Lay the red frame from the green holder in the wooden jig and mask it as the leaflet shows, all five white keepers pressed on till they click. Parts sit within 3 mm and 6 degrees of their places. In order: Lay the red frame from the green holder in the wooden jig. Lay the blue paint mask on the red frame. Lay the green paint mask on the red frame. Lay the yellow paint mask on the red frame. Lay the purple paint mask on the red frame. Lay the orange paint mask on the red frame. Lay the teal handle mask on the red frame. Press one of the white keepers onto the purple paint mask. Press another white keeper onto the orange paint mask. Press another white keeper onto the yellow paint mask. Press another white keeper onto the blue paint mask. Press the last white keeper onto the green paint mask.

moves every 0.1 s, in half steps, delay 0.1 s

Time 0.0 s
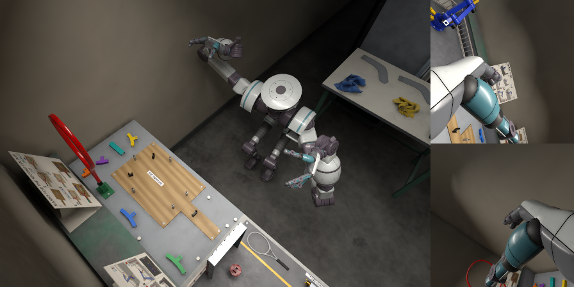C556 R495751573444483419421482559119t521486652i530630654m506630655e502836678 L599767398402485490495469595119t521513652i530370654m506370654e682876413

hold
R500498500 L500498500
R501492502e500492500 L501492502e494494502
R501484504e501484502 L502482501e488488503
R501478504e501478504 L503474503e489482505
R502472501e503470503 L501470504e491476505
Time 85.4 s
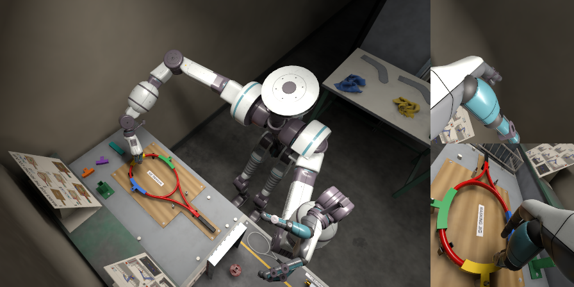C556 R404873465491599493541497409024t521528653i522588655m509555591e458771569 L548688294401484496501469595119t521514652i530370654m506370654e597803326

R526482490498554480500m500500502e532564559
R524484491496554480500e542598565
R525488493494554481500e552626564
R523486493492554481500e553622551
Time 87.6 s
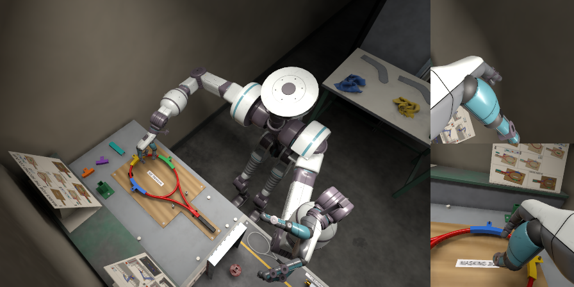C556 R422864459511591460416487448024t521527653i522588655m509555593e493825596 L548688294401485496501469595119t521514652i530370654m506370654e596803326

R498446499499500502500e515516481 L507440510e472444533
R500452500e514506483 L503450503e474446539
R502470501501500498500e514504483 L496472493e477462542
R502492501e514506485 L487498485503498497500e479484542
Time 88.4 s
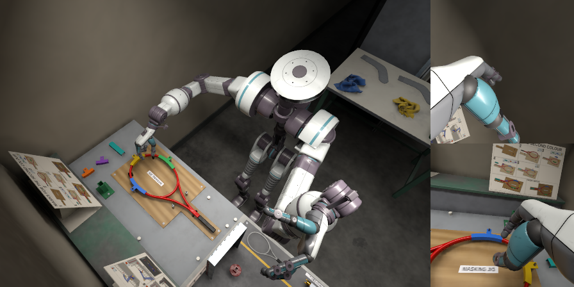C556 R422854459511591460416488448024t521527653i522588655m509555593e498831590 L547677293401485496501469595119t521514652i530370654m506370654e586790339

hold
R495498504500506500500t500501500i500499500
R476500505499524498500
R459504508501542498500
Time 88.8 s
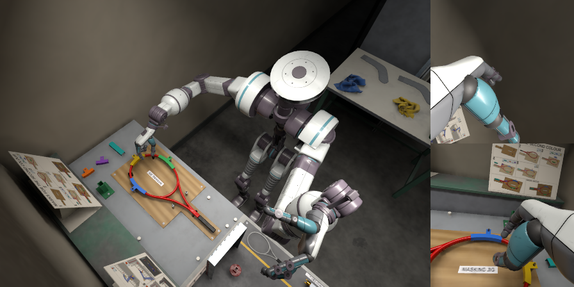C556 R421853459510591460415487449024t521528653i522588655m509555593e498831590 L548676294401484496501469595119t521514652i530370654m506370654e586789339

R449508511501552496500
R443510512501556496500
R439514514501556498500
R437518514501556498500
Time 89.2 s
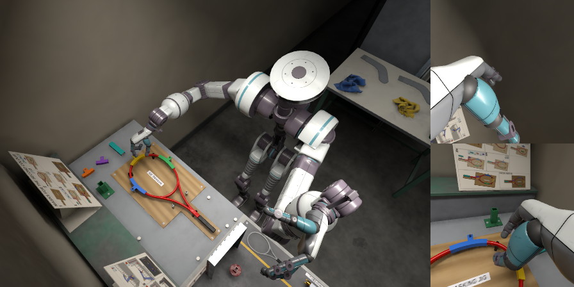C556 R412854461501591458403490477022t521528653i522587655m509555593e499839582 L548676294401485496501469595119t521514652i530370654m506370654e586789339

R434524515499558498500
R429526515499558498500
R427530515501556498500
R423534516499556498500
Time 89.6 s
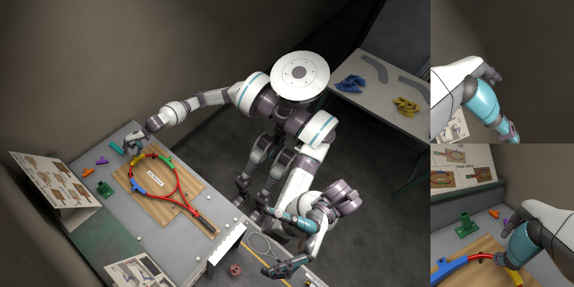C556 R395859466484590460403494523022t521528653i522587655m509555593e496849568 L548676294401485496501469595119t521514652i530370654m506370654e586789339

R422540517499558498500e477526413
R422544517499558498500e473518408
R421546515499558498500e474514403
R421552515500556500500
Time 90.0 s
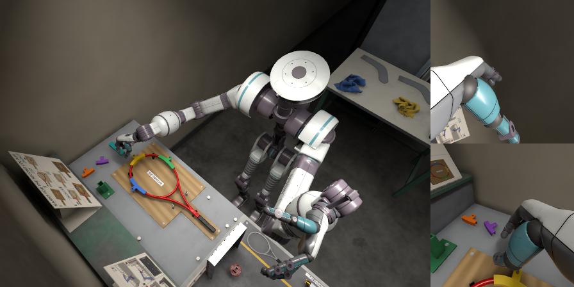C556 R377867470472590468421497561022t521528653i522587655m509555593e491855550 L548676294401485496501469595119t521514652i530370654m506370654e586789339

R423560516500556500500
R431560514498554501500
R448554509498544501500
R466542506501532502500
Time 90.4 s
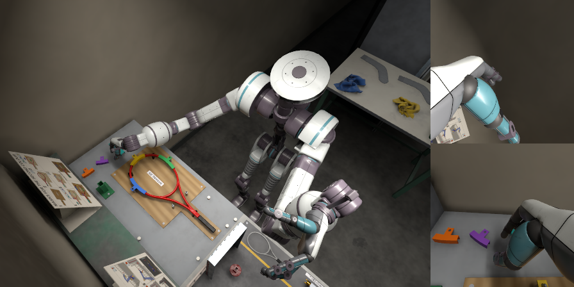C556 R362877474464590477447500585022t521528653i522587655m509555593e485856529 L548676294401485496501469595119t521514652i530370654m506370654e586789339

R485522505
hold
hold
hold
